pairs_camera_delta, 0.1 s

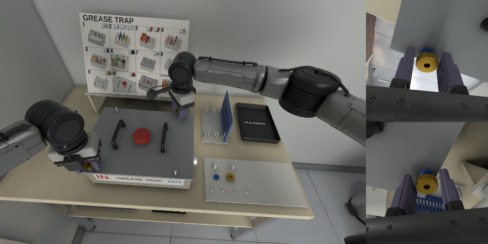R -10 -43 619, -6 66 75, -46 -68 57, 36. L -260 115 461, -5 66 75, 97 -13 18, 36. Base. Camera 615, 6 -66 -75

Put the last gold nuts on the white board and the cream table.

R: position x=+0 y=+0 z=+0 rotation rx=-1.5 ry=+17.9 rz=+20.2 | L: rotation rx=-1.5 ry=+17.9 rz=+20.2 | base forward=+0 left=+0 turn_left=+0.0
